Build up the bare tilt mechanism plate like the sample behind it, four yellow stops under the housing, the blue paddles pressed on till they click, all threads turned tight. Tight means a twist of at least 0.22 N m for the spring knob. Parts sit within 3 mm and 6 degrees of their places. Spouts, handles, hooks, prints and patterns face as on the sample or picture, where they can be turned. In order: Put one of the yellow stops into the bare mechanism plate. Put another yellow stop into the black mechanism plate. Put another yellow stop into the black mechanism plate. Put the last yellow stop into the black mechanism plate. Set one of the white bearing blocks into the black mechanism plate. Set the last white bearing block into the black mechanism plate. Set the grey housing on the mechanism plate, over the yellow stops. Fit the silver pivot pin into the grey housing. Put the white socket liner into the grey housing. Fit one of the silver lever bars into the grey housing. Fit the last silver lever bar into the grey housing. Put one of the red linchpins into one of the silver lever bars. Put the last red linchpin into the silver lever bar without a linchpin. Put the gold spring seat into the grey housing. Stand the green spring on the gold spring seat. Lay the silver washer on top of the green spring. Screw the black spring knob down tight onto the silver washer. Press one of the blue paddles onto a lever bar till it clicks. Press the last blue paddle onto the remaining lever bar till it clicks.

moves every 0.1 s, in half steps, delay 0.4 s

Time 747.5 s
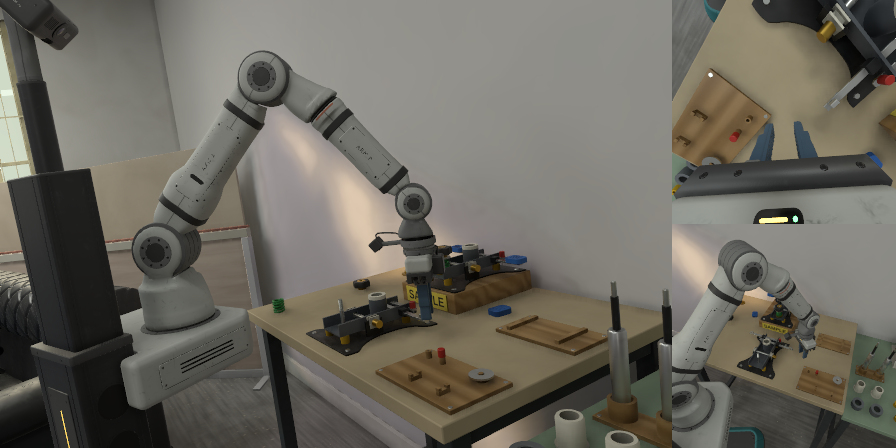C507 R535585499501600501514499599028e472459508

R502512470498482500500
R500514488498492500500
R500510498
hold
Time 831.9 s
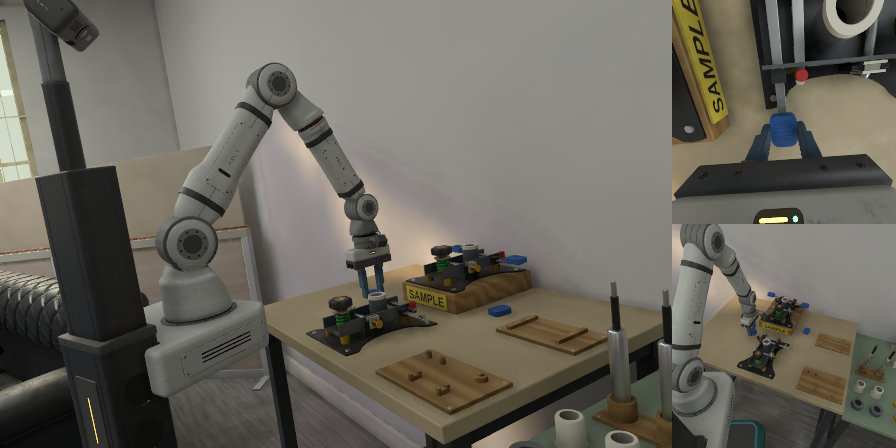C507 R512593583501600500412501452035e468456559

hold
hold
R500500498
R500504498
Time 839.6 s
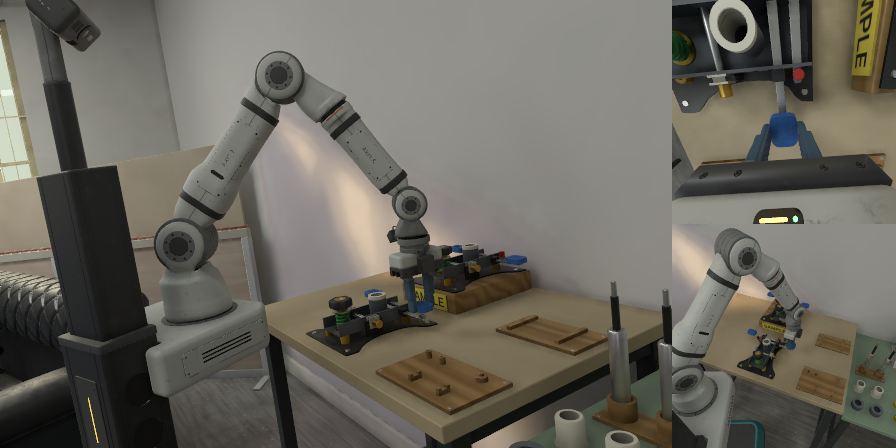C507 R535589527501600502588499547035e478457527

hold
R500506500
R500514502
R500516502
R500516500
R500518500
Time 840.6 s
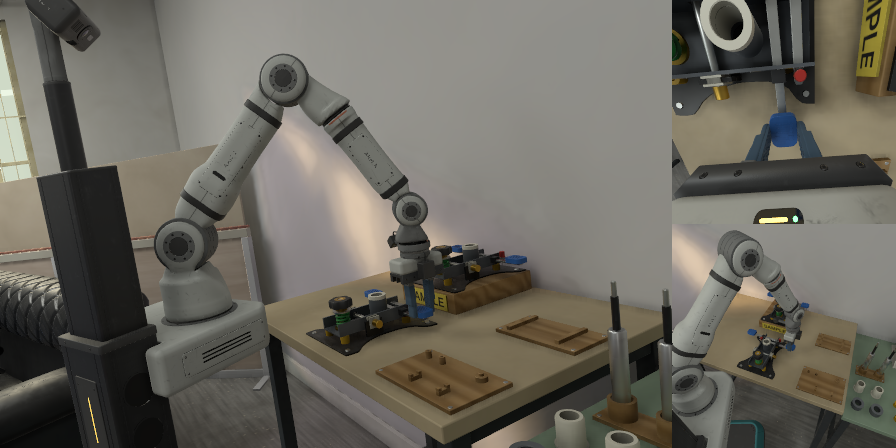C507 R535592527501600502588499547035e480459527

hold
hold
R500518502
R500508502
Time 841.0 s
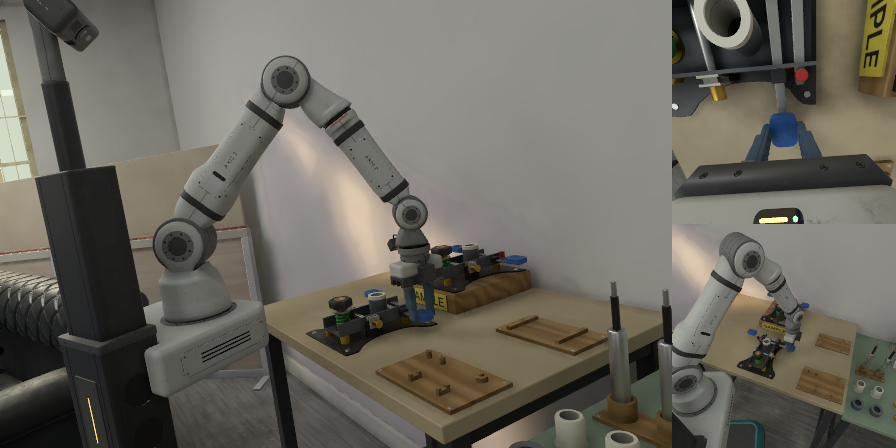C507 R535593527501600502588498547035e481460527

R500498502
R500490500
R500490500
hold
R500494502
hold
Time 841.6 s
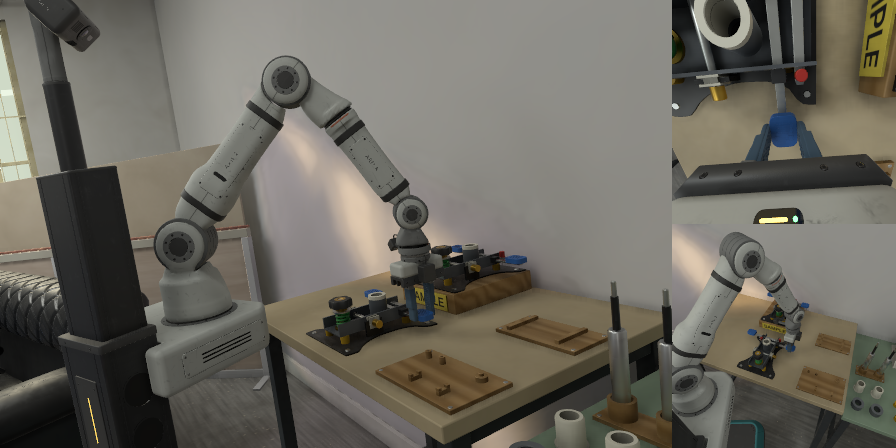C507 R535593527501600501588499547035e480459527

hold
R500500502
R499504504
R500504502
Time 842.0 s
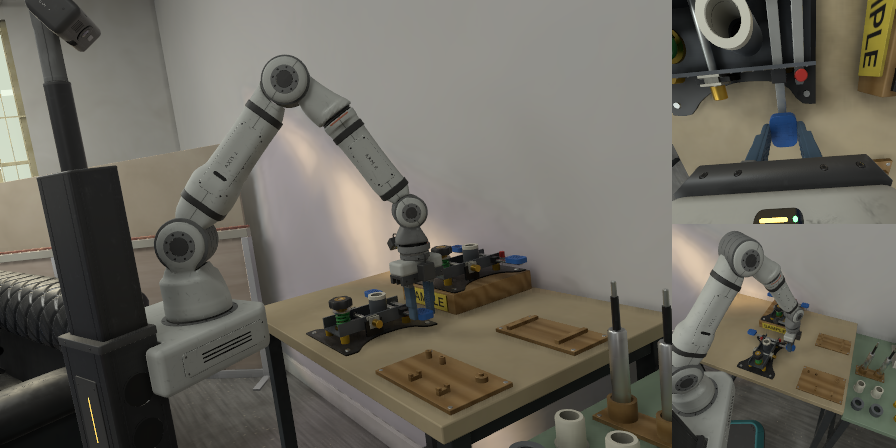C507 R535592527501600500588499548035e480459527

R500504502502500500510
R500502502500500500509
hold
hold
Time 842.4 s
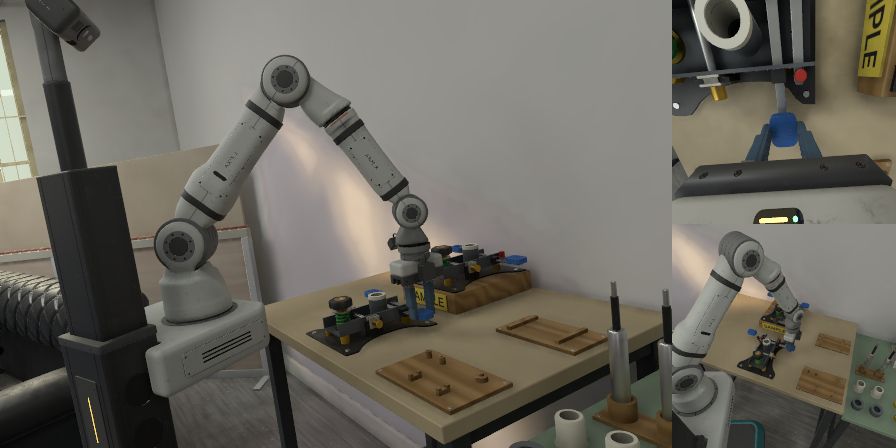C507 R535593527501600501588499548035e480459527

R498500500
R498490500
R500478500500500500526
R501468496
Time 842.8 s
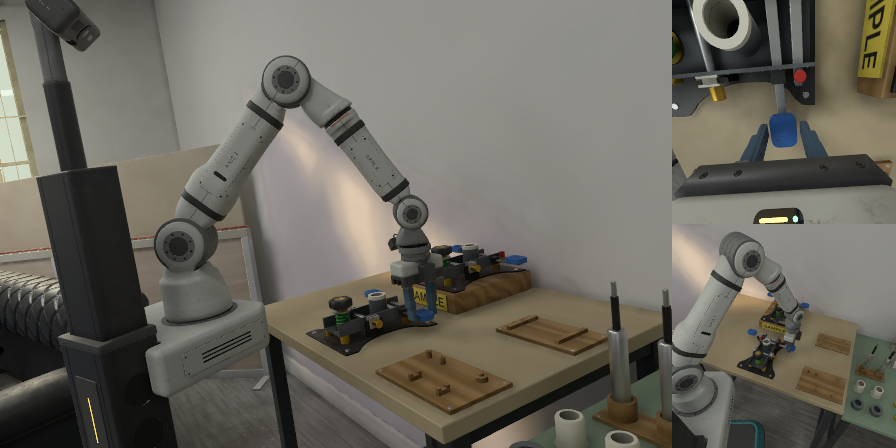C507 R536593528501600501588499548044e480459527

R504460493
R509442486
R513422478
R513414476
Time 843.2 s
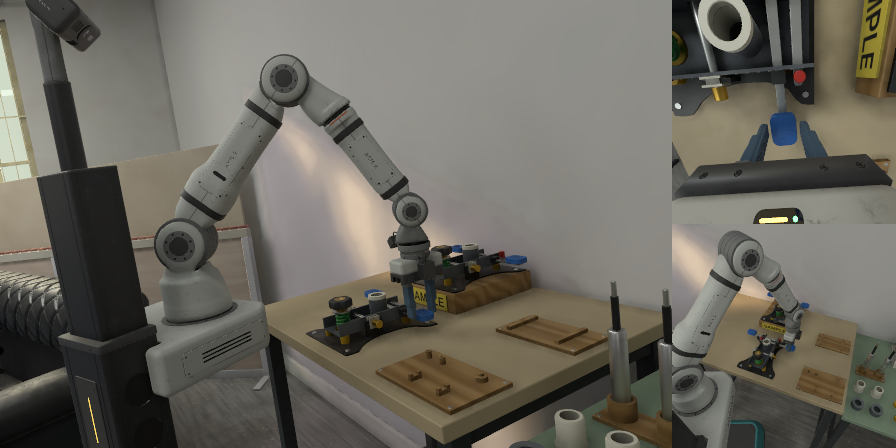C507 R535590528501600501588499548051e478457527

R511420478
R507442483
R506464489
R503484495
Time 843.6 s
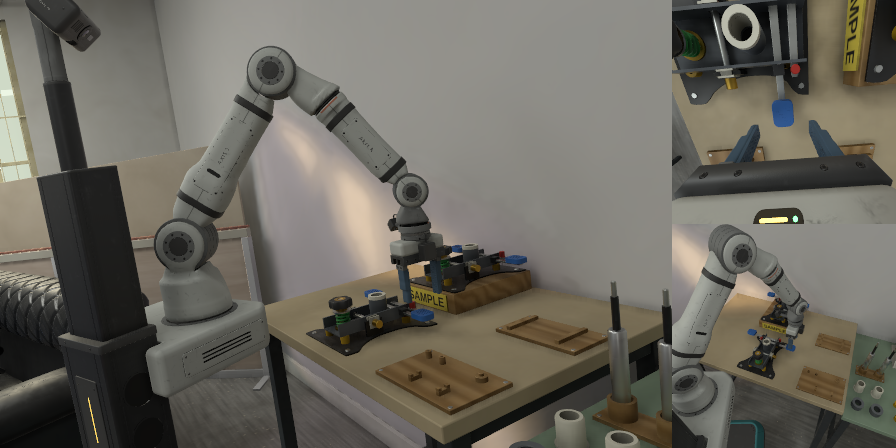C507 R537577524501600501588498548070e470451525

hold
hold
hold
hold
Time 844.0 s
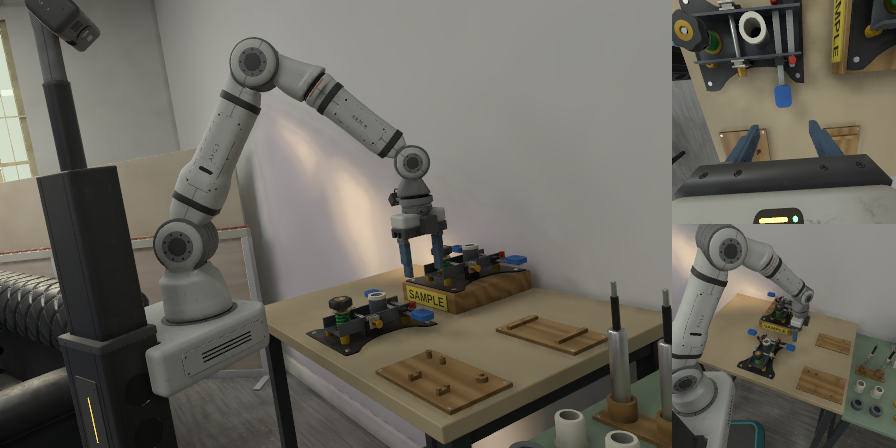C507 R539565521501600501588498548070e466449525

hold
hold
hold
hold
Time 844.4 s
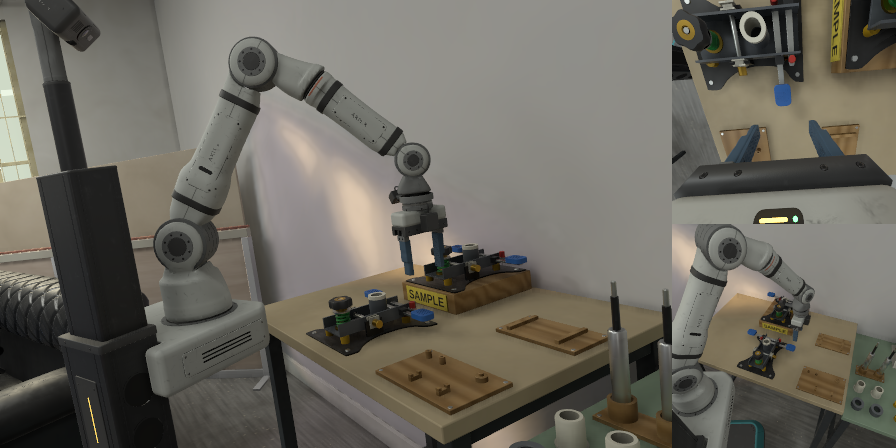C507 R539565521501600501588499548070e466449525

hold
hold
hold
hold
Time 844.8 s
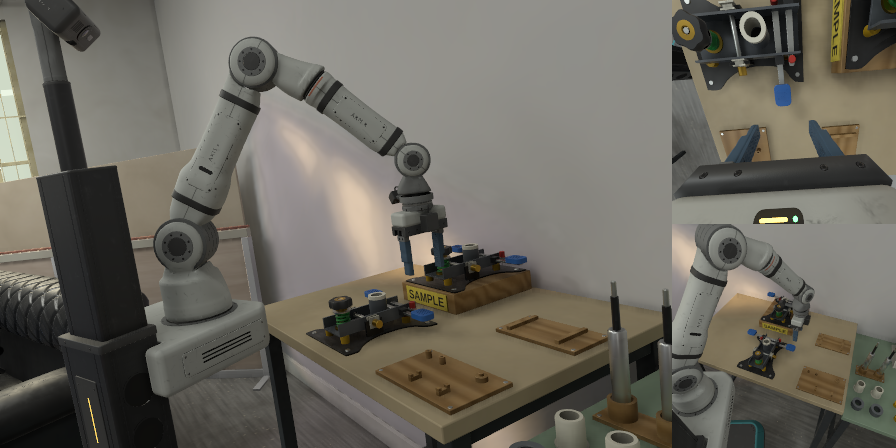C507 R539565521501600501588499548070e466449525

done
